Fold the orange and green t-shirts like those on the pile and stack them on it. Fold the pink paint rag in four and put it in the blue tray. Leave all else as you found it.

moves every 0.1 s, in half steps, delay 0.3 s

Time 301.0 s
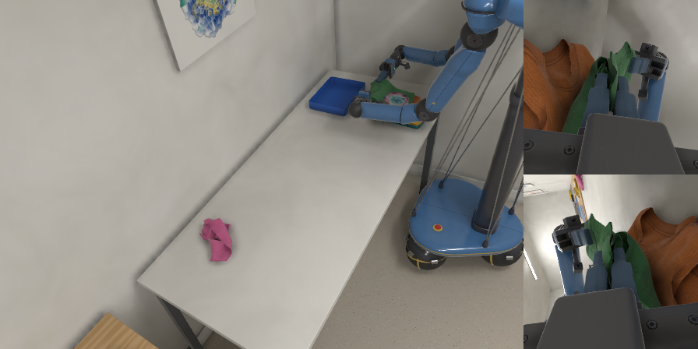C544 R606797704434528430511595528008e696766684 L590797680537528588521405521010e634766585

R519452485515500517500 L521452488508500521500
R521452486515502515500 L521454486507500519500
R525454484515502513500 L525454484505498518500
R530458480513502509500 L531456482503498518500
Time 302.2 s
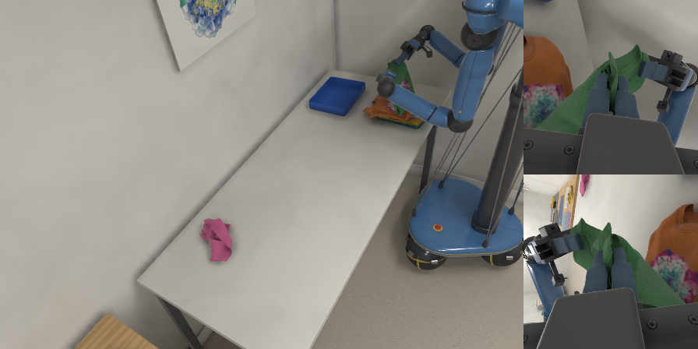C544 R625767691424533445492580559008e715771662 L609767667520532593557419516010e660771569

R527468468514506499500 L527468468493494512500
R527468466512506499500 L527468466493494512500
R525470468512506499500 L527470468493492510500
R515480481508504499500 L515482481
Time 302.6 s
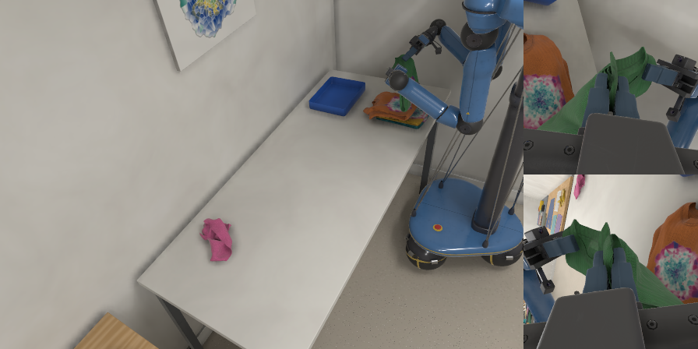C544 R631760684421538452495574567008e721770654 L615760661512537592563426522010e667770563

L504494494500500502500
R498500500 L500500502500500502500
hold
hold
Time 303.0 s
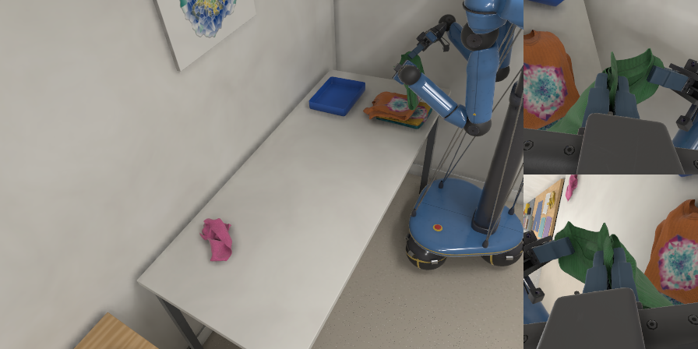C544 R635755680420541457498570572008e724770649 L619756656507540591566429526010e671770560

hold
hold
hold
hold
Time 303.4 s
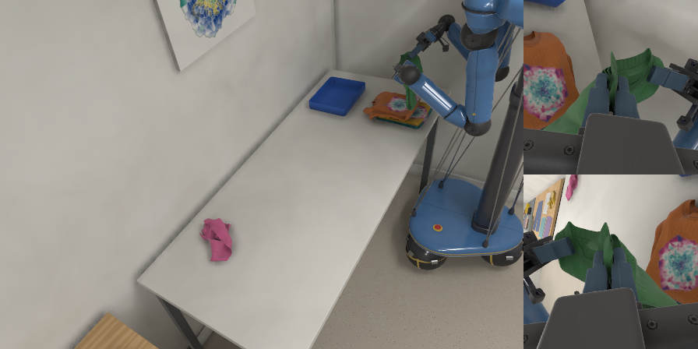C544 R635756680420541457498570571008e724770649 L619756657507541591566430526010e671770560

R500500502
hold
hold
hold
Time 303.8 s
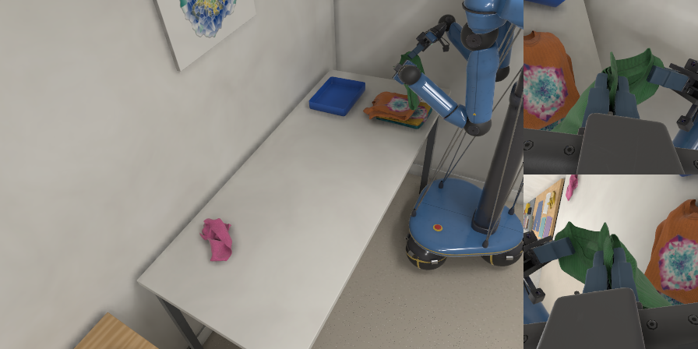C544 R635756680420541457498570571008e724770649 L619756657507541591566430526010e671770560

hold
hold
hold
hold
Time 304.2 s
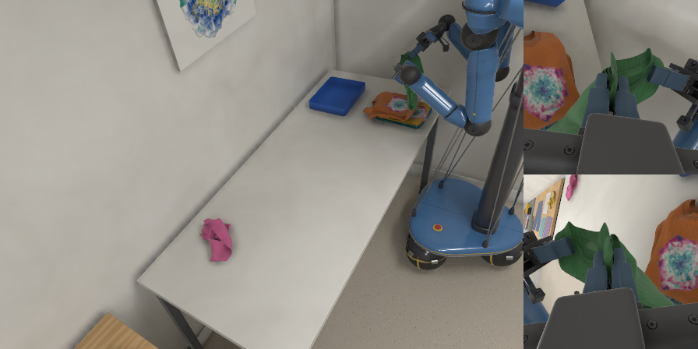C544 R635756680420541457498570571008e724770649 L619756657507541591566430526010e671770560

hold
hold
hold
hold
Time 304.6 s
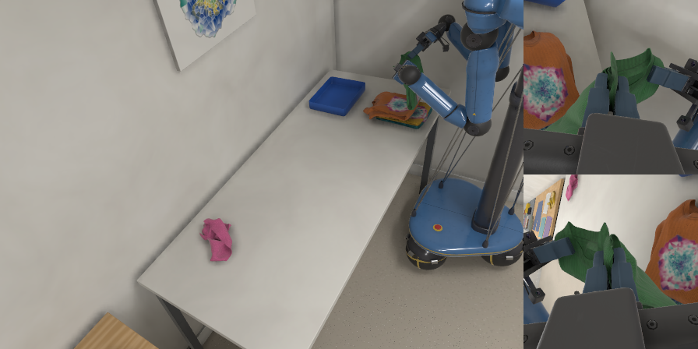C544 R635756680420541457498570571008e724770649 L619756657507541591566430526010e671770560

hold
hold
hold
hold
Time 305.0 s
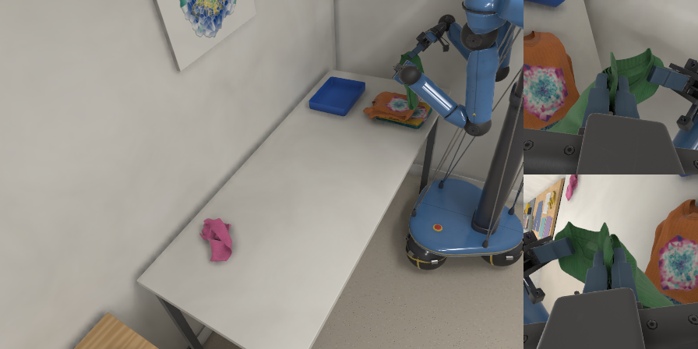C544 R635756680420541457498570571008e724770649 L619756657507541591566430526010e671770560

R484500471502502498500 L484500471496498502500
R469500439504504496500 L469500439494496504500
R465498427506506496500 L465500429494496504500
R465498427506506494500 L465500429494496504500
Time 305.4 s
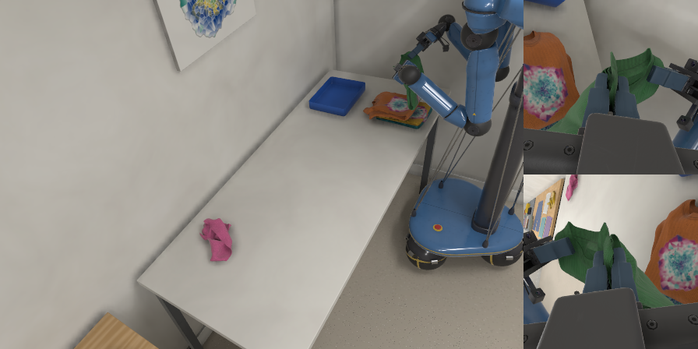C544 R633756678420542457499570572008e725770649 L617756654506542591566430528010e671770560

R465500429504506494500 L465500429494496504500
R465500433504504496500 L463500431492494503500
R465500433506504496500 L463500433492494503500
R465500431506506496500 L463500433492496503500
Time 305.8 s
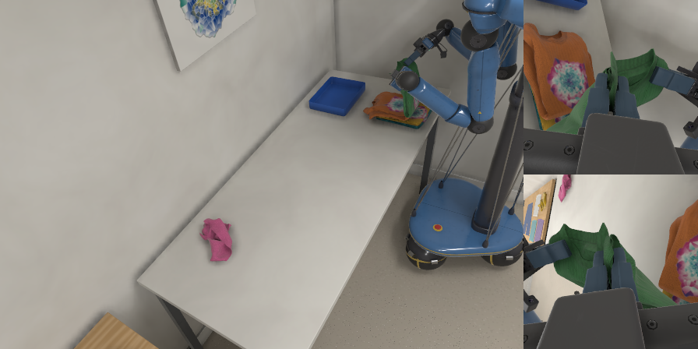C544 R625756662420547463505567574008e733769652 L610756638502545589567433533010e674769564

R465500429504506496500 L463500431492496503500
R465500431504504494500 L465504431494496502500
R471512440504502496500 L471516440494496502500
R480528448504502496500 L478528448494496502500
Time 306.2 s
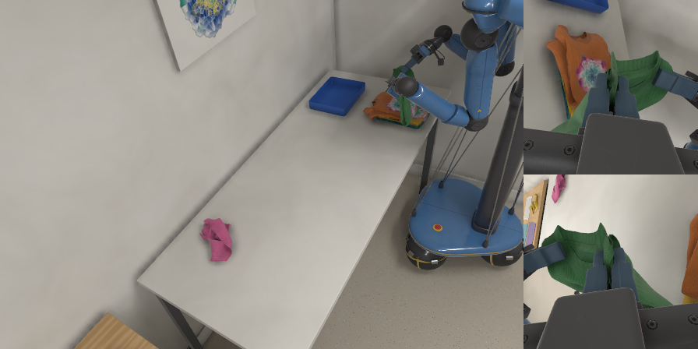C544 R617756647420551468510564577008e731769660 L601756623497550586567436539010e670770569

R487538457 L485538457
R491544461502502498500 L489544463496498502500
R490548467502502498500 L488546467
R488546473502502498500 L488546473496498502500
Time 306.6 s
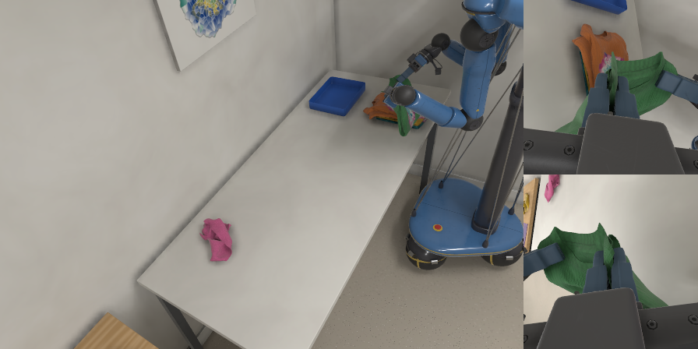C544 R612761635421554471513561578008e727770663 L596761611495553585566438542010e668770571

R483544487500502496500 L483546487496498500500
R480544500498500496500 L480546498496498498500
R479542508496500496500 L479542506496500496500
R479542510 L477540508496500496500
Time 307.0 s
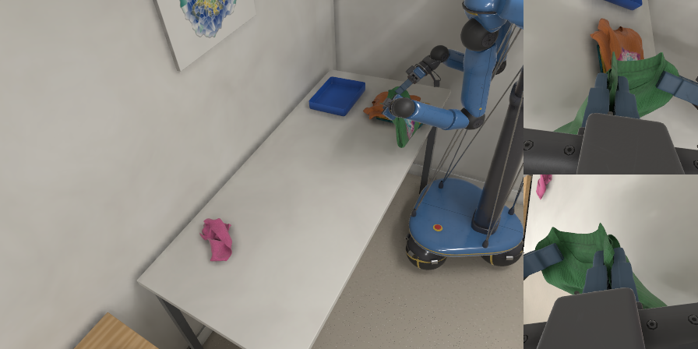C544 R609772629422556473515560579008e726770664 L593772606494554584566439544010e669770572

R469536516496500496500 L467536516496500496500
R458532523494500494500 L458532521496500494500
R454530527495500492500 L452530522495500492500
R454530525496498494500 L450530524495500492500
